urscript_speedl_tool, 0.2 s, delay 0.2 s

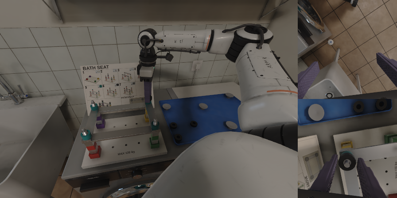R -3 337 463, 0 100 0, -13 0 -99, 44. L -404 234 -28, 0 100 0, -27 0 -96, 128. Base. Head -46 37. Camera 520, 0 60 80, 100 0 0

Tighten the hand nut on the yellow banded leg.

speedl(in_tool([0.001, 0.000, 0.002, -0.01, 0.00, -1.93]), a=5) # right
rq_move(168) # right
speedl(in_tool([0.000, 0.000, 0.000, 0.00, 0.00, 0.00]), a=5) # left
rq_move(0) # left
set_base([0.000, 0.000, 0.00])
set_head([0.00, 0.00])
